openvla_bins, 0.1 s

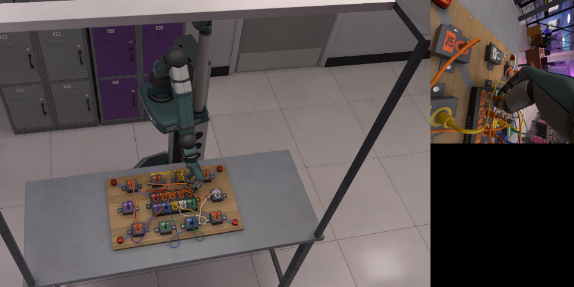R -112 205 2115, -43 80 42, 82 54 -17, 1, tips 16 36 124, 16 59 125, 7 44 65. Base. Camera 1846, 10 -63 -77

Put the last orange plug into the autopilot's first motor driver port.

127 129 130 124 128 128 0 128 128 128 128 128 128 128 128 128 128 128 128
